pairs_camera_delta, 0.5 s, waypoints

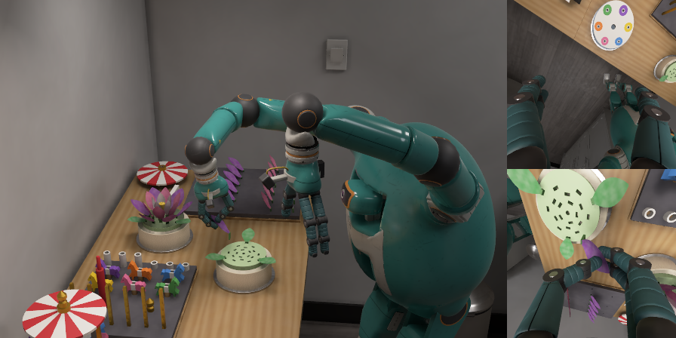R -90 138 1955, 20 78 59, -98 21 5, 0, tips 0 6 137, 12 17 148, -12 17 148. L 91 111 1356, 2 90 44, -36 -40 84, 126, tips 0 75 145, 12 -74 147, -12 -74 147. Base. Camera 1148, -2 -89 -45

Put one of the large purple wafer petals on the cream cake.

R: position x=+0 y=+18 z=-15 rotation rx=-0.7 ry=+0.1 rz=+0.3 thumb thumb_x=+0 thumb_y=+4 thumb_z=-2 index index_x=+0 index_y=-3 index_z=-1 middle middle_x=+0 middle_y=-3 middle_z=-1 | L: position x=+0 y=+0 z=+0 | base forward=+0 left=+0 turn_left=+0.0
